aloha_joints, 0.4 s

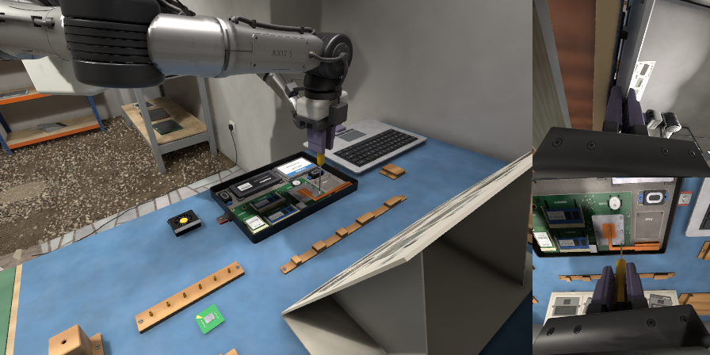R joints 88 25 -100 78 90 -79 -95, 611 -132 140, 0 0 -100, 53 85 0, 16. L joints 53 42 -94 69 -121 -36 100, 639 231 12, 75 -66 0, 0 0 100, 5. Torso joints 299. Base. Camera 659 -672 406, -26 80 -54, 96 26 -7
[0.927, 0.736, -1.639, 1.203, -2.106, -0.635, 1.748, 0.05, 1.533, 0.440, -1.740, 1.353, 1.574, -1.381, -1.662, 0.17, 0.299, 0.000, 0.000, 0.000]

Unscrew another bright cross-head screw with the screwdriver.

[0.927, 0.735, -1.639, 1.200, -2.108, -0.640, 1.748, 0.00, 1.534, 0.430, -1.740, 1.335, 1.579, -1.385, -0.687, 0.00, 0.299, 0.000, 0.000, 0.000]
